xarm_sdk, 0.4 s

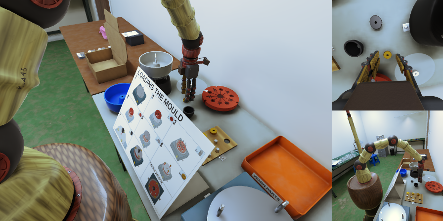R 700 192 49, 0 0 -100, 38 93 0, 54. Base. Camera 141 -269 613, 49 54 -69, 74 -67 1
arm.set_servo_cartesian([699.7, 192.4, 49.1, -180.0, 0.0, 157.8])
arm.set_gripper_position(348)
base.move(0.0, 0.0, 0.0)

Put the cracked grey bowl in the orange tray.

arm.set_servo_cartesian([699.6, 193.0, 142.9, -179.9, -0.2, 141.3])
base.move(0.1, 0.0, 0.0)
